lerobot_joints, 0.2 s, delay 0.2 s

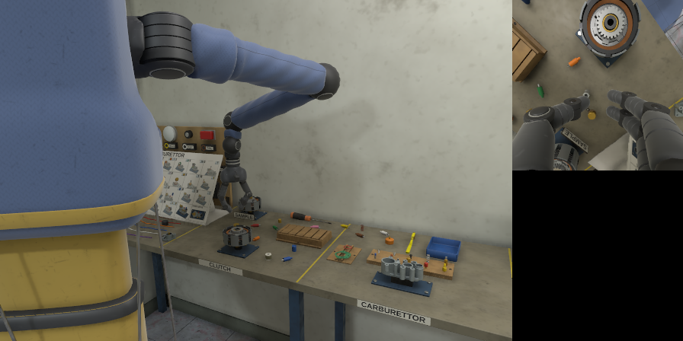R joints 75 58 -100 107 -71 -14 41, 645 -387 136, 0 0 -100, -11 99 0, 28, tips 0 -25 175, 15 25 177, -15 26 177. Torso joints 928. Base. Camera -862 -371 632, 97 -7 -22, -8 -100 -4
{"j1.pos": 74.9, "j2.pos": 58.1, "j3.pos": -99.6, "j4.pos": 107.3, "j5.pos": -70.7, "j6.pos": -14.4, "j7.pos": 41.2, "grip.pos": 18, "thumb_x.pos": 0.0, "thumb_y.pos": -24.8, "thumb_z.pos": 175.4, "index_x.pos": 15.2, "index_y.pos": 25.4, "index_z.pos": 177.4, "middle_x.pos": -15.2, "middle_y.pos": 26.4, "middle_z.pos": 177.3, "t1.pos": 927.6, "forward.pos": 0.0, "left.pos": 0.0, "turn_left.pos": 0.0}

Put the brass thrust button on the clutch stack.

{"j1.pos": 75.8, "j2.pos": 51.4, "j3.pos": -100.8, "j4.pos": 94.1, "j5.pos": -68.7, "j6.pos": -11.3, "j7.pos": 22.1, "grip.pos": 21, "thumb_x.pos": 0.0, "thumb_y.pos": -28.5, "thumb_z.pos": 176.1, "index_x.pos": 15.2, "index_y.pos": 26.9, "index_z.pos": 178.2, "middle_x.pos": -15.2, "middle_y.pos": 26.9, "middle_z.pos": 177.8, "t1.pos": 928.1, "forward.pos": 0.0, "left.pos": 0.0, "turn_left.pos": 0.0}
